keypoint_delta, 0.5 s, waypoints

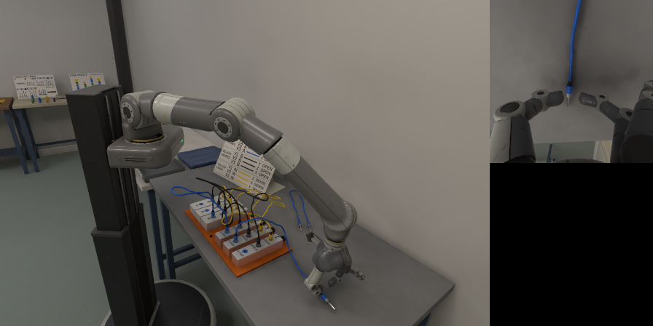R 275 714 641, 2 100 1, 88 -2 48, 24, tips 0 -25 158, 30 125 157, 0 23 160, -30 125 157. Base. Camera 1619, 1 41 91, 100 -3 0

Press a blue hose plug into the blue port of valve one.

R492537509500501501508499504t500500500i500500500m500500501 B501500500
